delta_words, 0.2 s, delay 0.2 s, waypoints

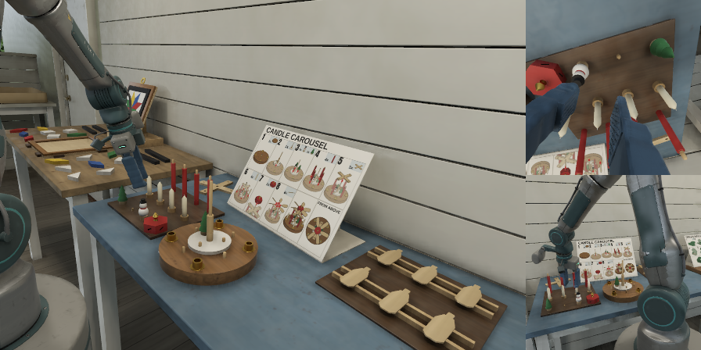R -330 317 879, 21 95 24, -26 -18 95, 42. Base. Camera 442, 2 31 95, 100 -7 0

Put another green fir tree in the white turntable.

R left 87 down 11 away 58 ccw 29 tipleft 1 B500501500
